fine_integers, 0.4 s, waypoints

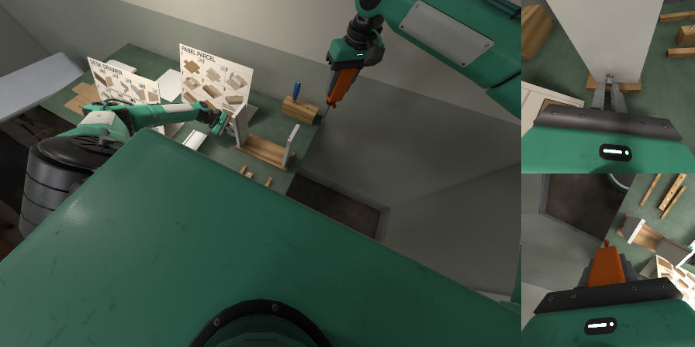R 603 44 421, 0 -1 -100, -61 79 0, 42. L 550 403 43, 19 -80 -57, -95 -1 -31, 13. Base. Head 28 65. Camera 110 32 774, 37 20 -91, 48 -88 0
60310,4370,42147,10076,-29709,90,4185,54970,40306,4257,16120,-18653,11399,1268,0,0,0,4953,11299

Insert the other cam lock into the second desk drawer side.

60300,4366,42252,10077,-29715,112,3226,55031,39347,4160,15975,-18707,11344,768,14,-15,-1,4979,11282
